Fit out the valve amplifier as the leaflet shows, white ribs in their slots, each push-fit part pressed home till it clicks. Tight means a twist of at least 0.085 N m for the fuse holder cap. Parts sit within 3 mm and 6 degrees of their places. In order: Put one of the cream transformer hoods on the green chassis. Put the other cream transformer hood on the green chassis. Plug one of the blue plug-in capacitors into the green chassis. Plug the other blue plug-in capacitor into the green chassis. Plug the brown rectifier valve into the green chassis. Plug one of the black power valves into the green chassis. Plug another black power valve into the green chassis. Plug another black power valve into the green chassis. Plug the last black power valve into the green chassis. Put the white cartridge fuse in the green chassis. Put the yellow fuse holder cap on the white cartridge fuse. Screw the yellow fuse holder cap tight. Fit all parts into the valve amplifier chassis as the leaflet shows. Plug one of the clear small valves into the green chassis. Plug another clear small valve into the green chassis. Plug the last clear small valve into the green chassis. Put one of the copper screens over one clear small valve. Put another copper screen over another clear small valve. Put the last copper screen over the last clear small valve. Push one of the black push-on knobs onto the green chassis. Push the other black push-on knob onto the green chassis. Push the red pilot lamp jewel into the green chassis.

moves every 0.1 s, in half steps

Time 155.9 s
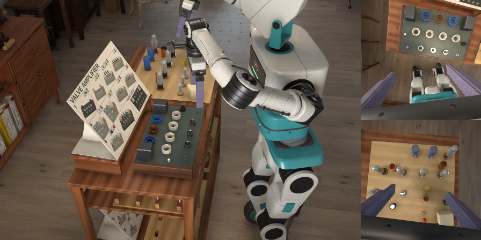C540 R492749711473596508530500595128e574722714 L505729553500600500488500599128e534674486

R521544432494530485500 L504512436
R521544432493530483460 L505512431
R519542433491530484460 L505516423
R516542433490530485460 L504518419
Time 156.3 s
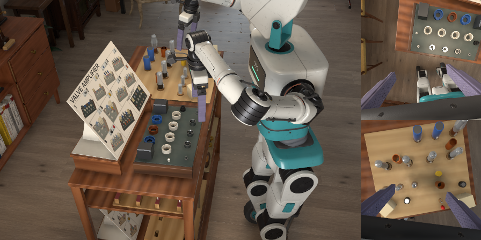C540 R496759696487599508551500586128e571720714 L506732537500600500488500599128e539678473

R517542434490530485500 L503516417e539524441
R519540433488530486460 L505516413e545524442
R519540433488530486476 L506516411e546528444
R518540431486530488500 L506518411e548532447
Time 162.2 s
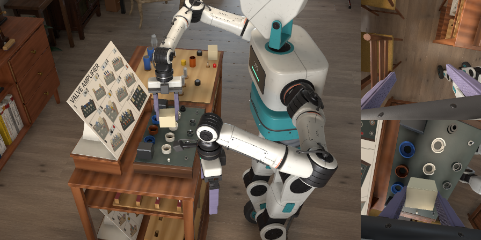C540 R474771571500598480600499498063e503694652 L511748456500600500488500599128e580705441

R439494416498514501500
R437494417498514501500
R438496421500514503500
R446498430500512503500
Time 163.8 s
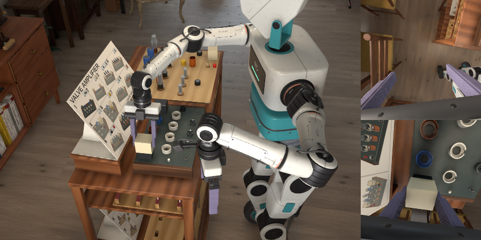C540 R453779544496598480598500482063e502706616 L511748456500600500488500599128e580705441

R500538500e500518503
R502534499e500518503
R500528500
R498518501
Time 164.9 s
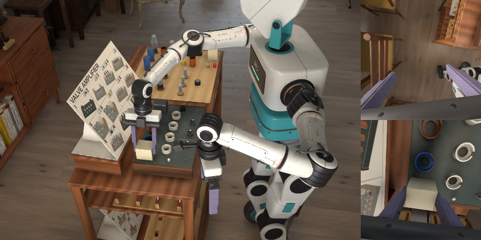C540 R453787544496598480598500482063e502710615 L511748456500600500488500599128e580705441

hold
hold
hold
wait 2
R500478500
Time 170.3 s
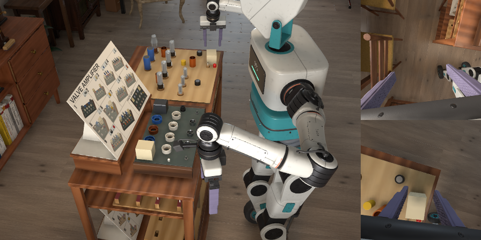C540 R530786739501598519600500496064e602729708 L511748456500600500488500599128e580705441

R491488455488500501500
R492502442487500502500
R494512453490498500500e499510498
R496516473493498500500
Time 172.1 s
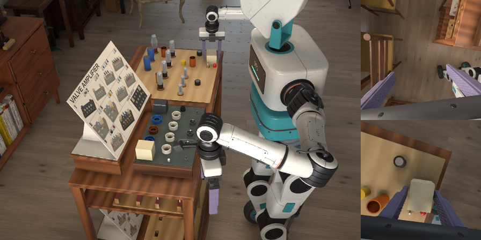C540 R529799729500599511600500497064e602730708 L511748456500600500488500599128e580704441

hold
hold
hold
hold
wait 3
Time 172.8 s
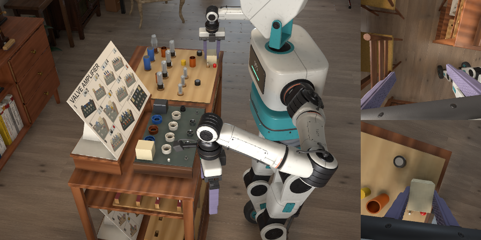C540 R529799729500599511600500497051e602730708 L511748456500600500488500599128e580704441

R499476498e496504501
R495452496500498500500e494502502
R485428489500496500500e483494507
R472412481500492500500e468486513
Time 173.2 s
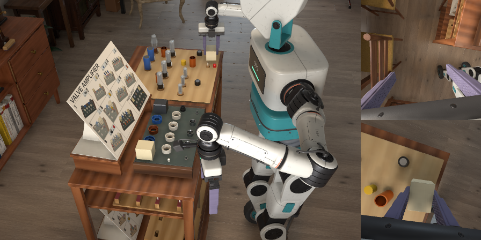C540 R528793728500599511600500498051e601730709 L511748456500600500488500599128e580705441

R453414467499486498500e450470520
R435428455499480498500e433460523
R421448446500476500500
R412464440500472500500
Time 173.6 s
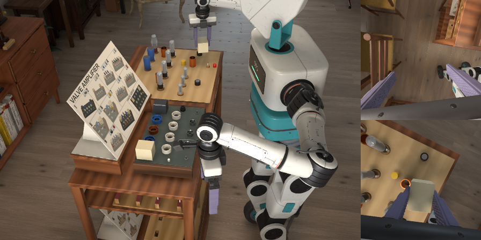C540 R514774719499599510599500512051e588723713 L511748456500600500488500599128e580705441

R409476436500470500500
R408482438500470500500
R409484436500470503500
R409484436500468503500
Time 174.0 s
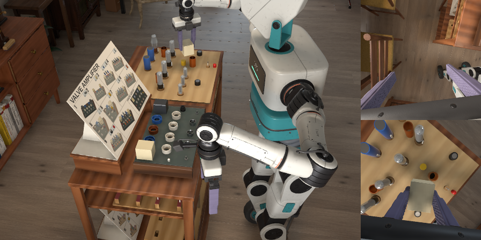C540 R494770705497599510594499534051e568717714 L511748456500600500488500599128e580705441

R411482433498468501500
R414482429500468500500
R419482422501466502500e419466471
R426480418501466502500
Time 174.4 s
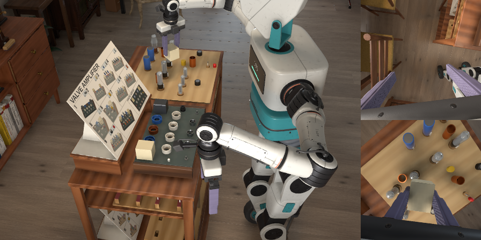C540 R475767689495599509582499557051e548710709 L511748457500600500488500599128e580705441

R435476414500468503500
R445480407498468501500
R455480400498468501500
R466478395500468500500
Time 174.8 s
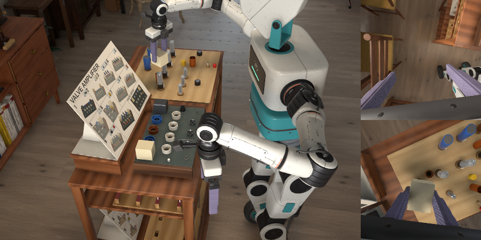C540 R463762669492599507566500575051e533705700 L511748457500600500488500599128e580705441

R480478392500468500500
R493478393498468501500e457478459
R505478392498470501500e463478460
R514480390500470500500e464482459
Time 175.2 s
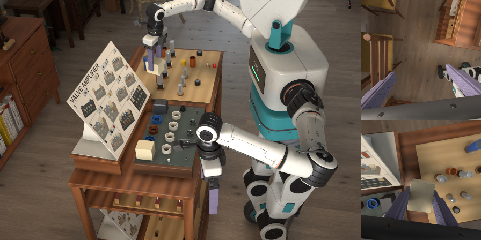C540 R460758649491599505549500587051e523700691 L511748456500600500488500599128e580705441

R518488390500470500500e465482456
R518496393498470501500e465486454
R516518401498474501500e466498455
R514542412499478498500
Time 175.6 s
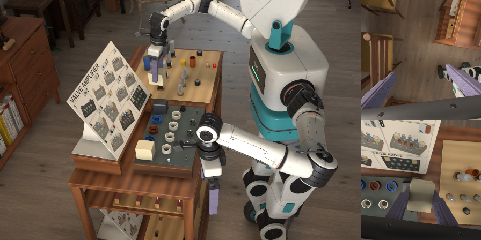C540 R464757623489599503526500596051e515698681 L511748456500600500488500599128e580705441

R510560437499484498500
R506566464498492501500
R502554486498496501500
R502536496
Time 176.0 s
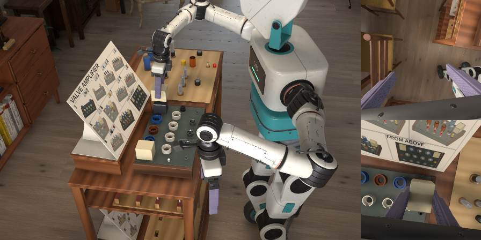C540 R466769613490599502519500598051e511703676 L511748456500600500488500599128e580705441

R500516500
R500504500
hold
hold
R498506501
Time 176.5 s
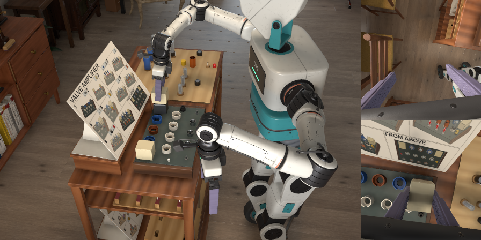C540 R466772613490599502518500598051e511704676 L511748456500600500488500599128e580705441

R497516502
R497530502
R498540501
R500542500
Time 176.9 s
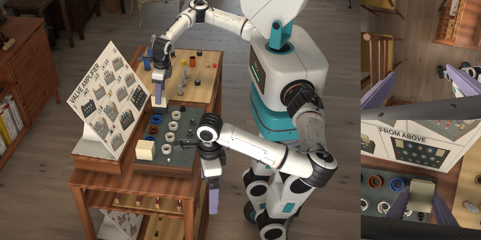C540 R465777613490599502518500598052e510707676 L511748456500600500488500599128e580705441

R500538500
R500534500
R500528500
R500520500
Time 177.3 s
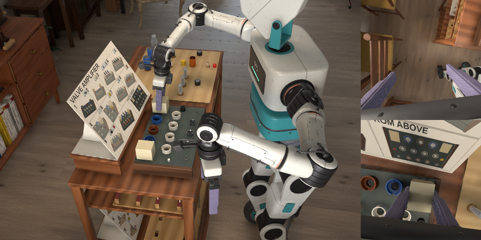C540 R465786613490599502518500598051e510710676 L511748456500600500488500599128e580705441

R498512501
R498506501
L500500500
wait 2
R498502501500500500511
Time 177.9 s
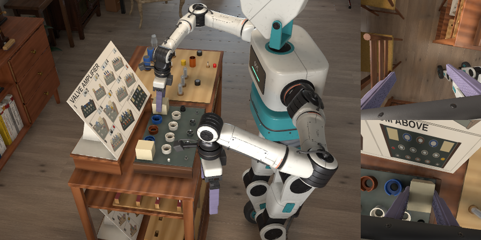C540 R465787613489599502518500598051e510711676 L511748456500600500488500599128e580705441

R498500501
hold
R500500500
hold
hold
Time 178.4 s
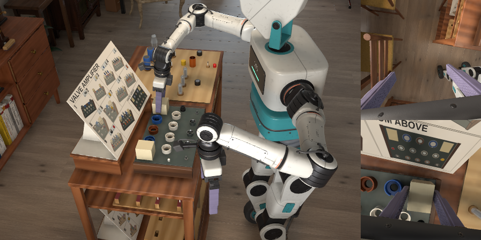C540 R465787613489599502518500598062e510711677 L511748456500600500488500599128e580705441

hold
hold
R500478500
R500454500
R499432508
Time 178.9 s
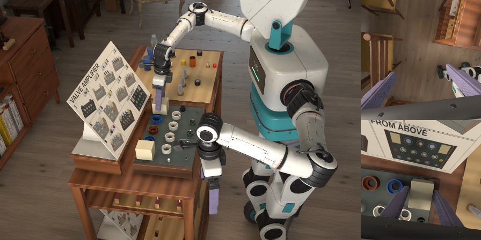C540 R465782613489599502518500598062e510709677 L511748456500600500488500599128e580705441

R497422519
R489430544
R485450569e526480533
R481474591e536488545
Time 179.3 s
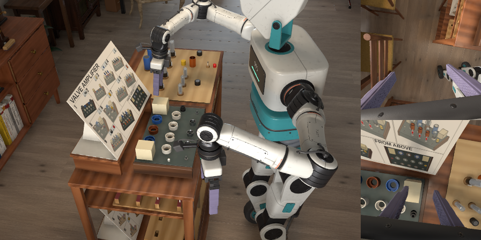C540 R464769620489599502518501598062e515704682 L511748456500600500488500599128e580705441

R477492604502500499486
R477508606
R477514606
R477518606
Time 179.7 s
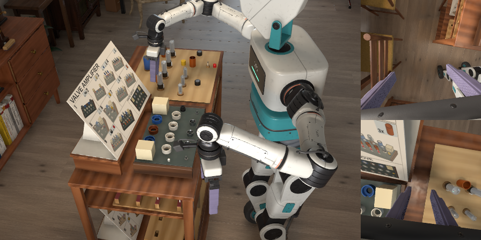C540 R459768645490599502518500598048e523706692 L511748456500600500488500599128e580705441

R476520605
R476520605e526506523
R477520606
R478518605
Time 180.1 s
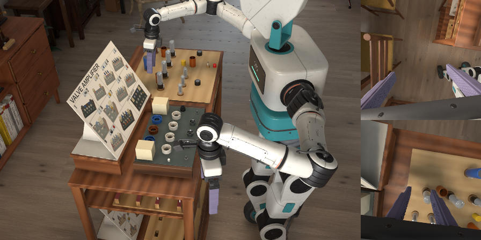C540 R454772665490599502518500598048e529709697 L511748456500600500488500599128e580705441

R478518605
R476518605
R477520606
R477520606
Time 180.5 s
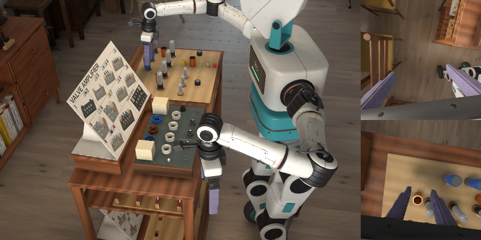C540 R449776688490599501518500598048e530711698 L511748456500600500488500599128e580705441

R476518602e480502485
R479516588
R483514573
R488518550
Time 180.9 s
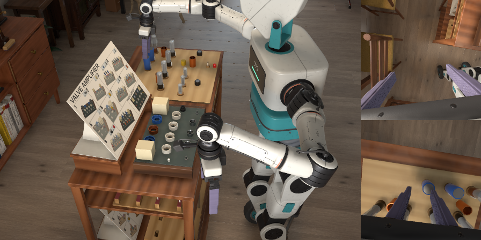C540 R445780711490599501518501598048e525713694 L511748456500600500488500599128e580705441

R492518527
R495510511
R497502502
hold
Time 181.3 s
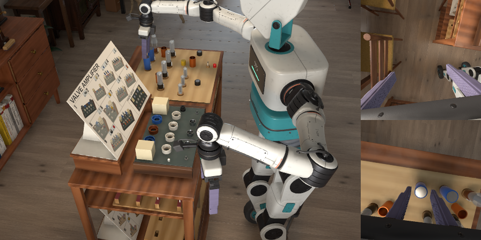C540 R444783715489599502518500598048e523714692 L511748456500600500488500599128e580705441

hold
hold
hold
R501526502
R500554503
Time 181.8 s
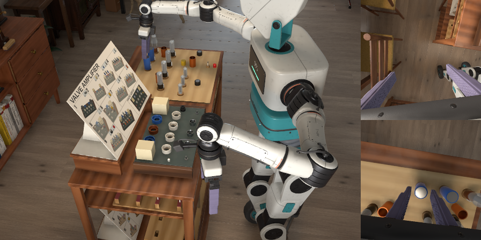C540 R444785715489599502518500598048e523715693 L511748456500600500488500599128e580705441

R500560503
R500552500
R500540500
R500528500
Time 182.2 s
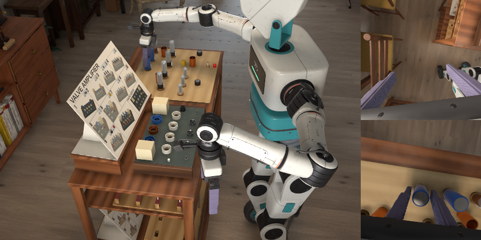C540 R444796715490599502518500598048e522720691 L511748456500600500488500599128e580705441

R500516500
R500506500
hold
R500498500500500500460
R500498500500500500460
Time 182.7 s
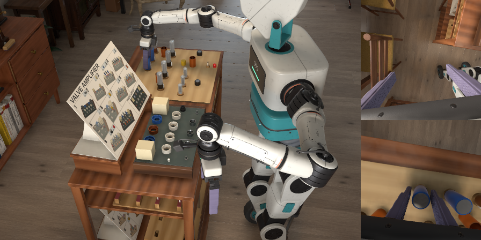C540 R444798715489599502518500598048e522721691 L511748456500600500488500599128e580705441

R500500500500500500460
R500500500500500500460
R500500500500500500490
R500500500500500500490
R500500500500500500490
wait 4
R500478500
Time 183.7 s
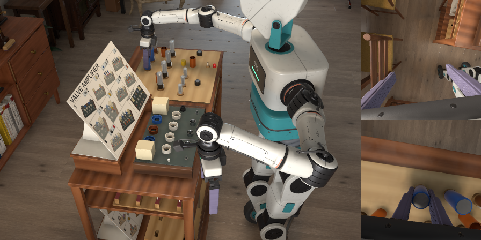C540 R444798715489599502518500598035e522721691 L511748456500600500488500599128e580705441

R500454497
R502428486e511462512 Le500500500
R506412474
R513412452
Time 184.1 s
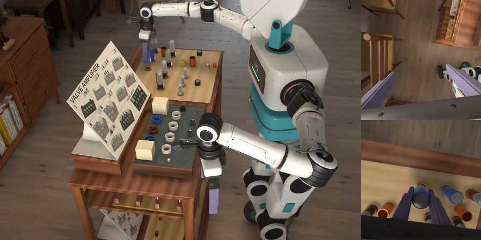C540 R444787713489599502518500598035e525714694 L511748457500600500488500599128e580705441

R517424430
R520444413
R523462401
R524476395e513490508
